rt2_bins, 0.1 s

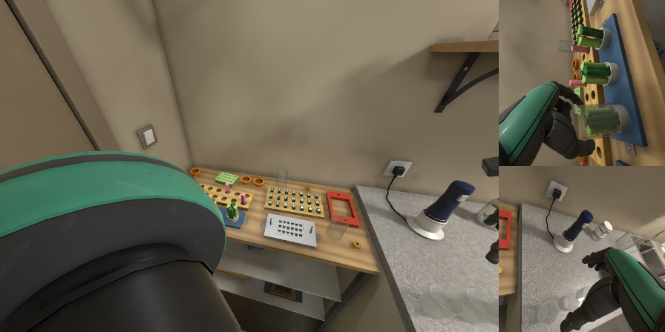R 562 -92 300, 0 0 -100, 100 0 0, 96, tips 15 -12 123, 21 106 124, 4 106 125, -13 107 122, -28 104 102. L 182 630 93, 30 57 -77, -92 40 -6, 39, tips 11 -10 124, 17 -83 126, 6 -45 62, -10 -43 56, -22 -42 51. Base. Head 51 34. Camera 59 69 612, 52 64 -57, 78 -63 -1

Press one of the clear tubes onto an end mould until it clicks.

0 128 128 128 128 128 128 0 128 128 128 128 128 128 128 128 128 128 128 128 128 128 128 128 127 136 128 128 128 127 129 132 128 128 124 128 128 128 130 128 129 130 127 129 130 128 128 128 128 128
